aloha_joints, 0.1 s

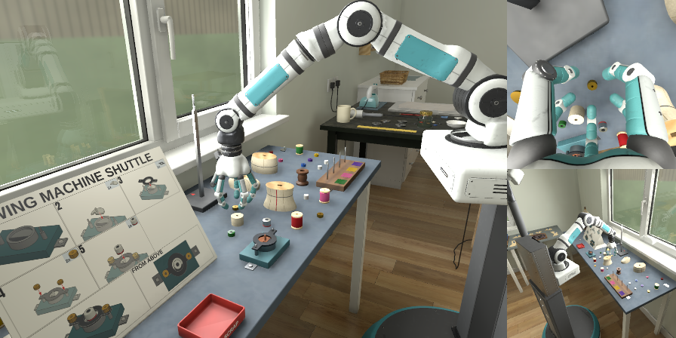R joints 0 54 77 0 49 -168, 700 6 35, 0 0 -100, -98 20 0, 66, tips 0 -43 146, 38 -12 146, 25 33 146, -23 32 146, -35 -12 147. Torso joints 637. Base. Camera 432 965 506, 20 -92 -35, -98 -20 -3
[-0.008, 0.937, 1.345, 0.003, 0.861, -2.930, 0.42, 0.000, -0.043, 0.146, 0.038, -0.012, 0.146, 0.025, 0.033, 0.146, -0.023, 0.032, 0.146, -0.035, -0.012, 0.147, 0.637, 0.000, 0.000, 0.000]

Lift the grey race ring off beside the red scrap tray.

[-0.012, 0.869, 1.378, 0.004, 0.883, -2.927, 0.49, 0.000, -0.047, 0.146, 0.045, -0.015, 0.147, 0.028, 0.039, 0.147, -0.028, 0.038, 0.146, -0.044, -0.014, 0.147, 0.637, 0.000, 0.000, 0.000]
